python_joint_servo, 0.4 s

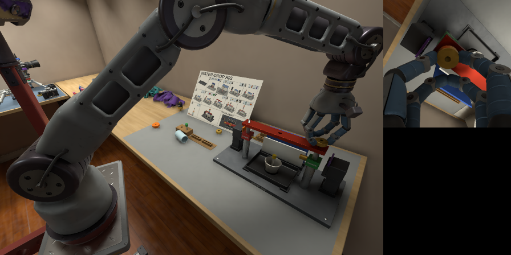R joints 12 45 63 0 71 -165, 988 -139 974, 1 0 -100, -90 44 -1, 25, tips 19 -19 146, 18 22 146, -18 5 141, -18 -5 141. Torso joints 353. Base. Camera 489 -401 1291, 30 80 -52, 92 -38 -6
arm.servo_j([0.201, 0.787, 1.099, 0.003, 1.246, -2.885])
arm.gripper.move(0.025)
arm.move_thumb(0.019, -0.019, 0.146)
arm.move_index(0.018, 0.022, 0.146)
arm.move_middle(-0.018, 0.005, 0.141)
arm.move_ring(-0.018, -0.005, 0.141)
torso.move(0.353)
base.move(0.000, 0.000, 0.000)

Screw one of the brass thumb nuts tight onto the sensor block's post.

arm.servo_j([0.207, 0.804, 1.061, 0.000, 1.266, -2.453])
arm.gripper.move(0.010)
arm.move_thumb(0.019, 0.005, 0.135)
arm.move_index(0.018, -0.012, 0.130)
arm.move_middle(-0.018, -0.009, 0.133)
arm.move_ring(-0.018, 0.009, 0.133)
